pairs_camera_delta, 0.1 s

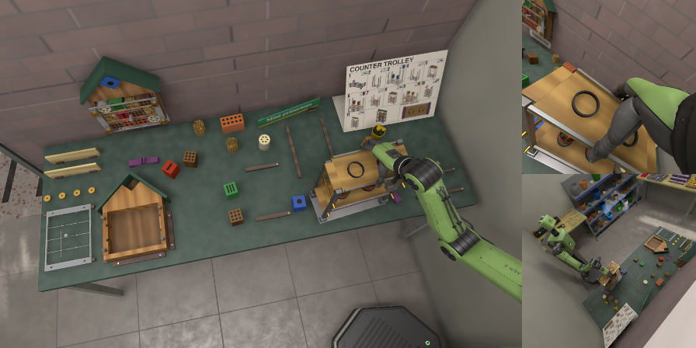R 344 -26 1103, -11 32 94, -32 -91 27, 96, tips 18 -17 121, 21 111 121, 4 109 125, -12 109 122. Base. Camera 1381, -1 -38 -92

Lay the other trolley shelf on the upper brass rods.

position x=+3 y=+1 z=+1 rotation rx=+0.5 ry=+0.1 rz=-0.4 thumb thumb_x=-3 thumb_y=+34 thumb_z=+3 index index_x=+0 index_y=-26 index_z=+6 middle middle_x=+1 middle_y=-18 middle_z=+1 ring ring_x=+0 ring_y=-8 ring_z=+2
